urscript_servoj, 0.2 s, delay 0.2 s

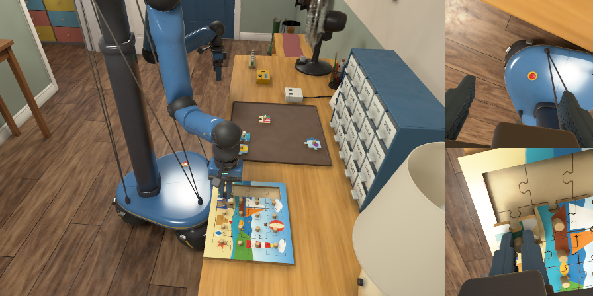R joints 68 5 107 0 -112 -145, 221 -567 56, 0 0 -100, 97 -23 0, 11. L joints 10 -21 132 0 -111 -10, 290 250 53, 0 0 -100, 0 -100 0, 94. Torso joints 625. Base. Camera 131 -1174 750, 10 76 -64, 99 -13 0
servoj([1.1868, 0.0923, 1.8730, -0.0039, -1.9618, -2.5320]) # right
rq_move(226) # right
servoj([0.1667, -0.3733, 2.3074, 0.0029, -1.9325, -0.1661]) # left
rq_move(0) # left
set_torso([0.625])
set_base([0.000, 0.000, 0.0000])

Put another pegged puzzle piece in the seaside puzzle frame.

servoj([1.1869, 0.0853, 1.8467, -0.0039, -1.9290, -2.5399]) # right
rq_move(255) # right
set_base([0.000, 0.000, 0.0001])
